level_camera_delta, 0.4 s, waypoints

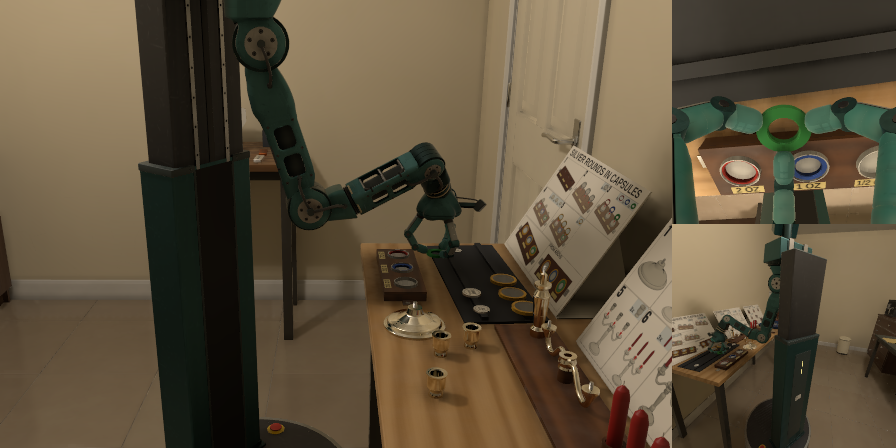R 233 552 1429, 0 100 1, -58 1 -81, 39, tips 0 -28 136, 24 14 136, -24 14 136. Base. Camera 602, 0 32 95, 100 0 0

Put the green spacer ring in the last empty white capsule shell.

R442503423499500501485t500502499i496497498m504498498 B500500500
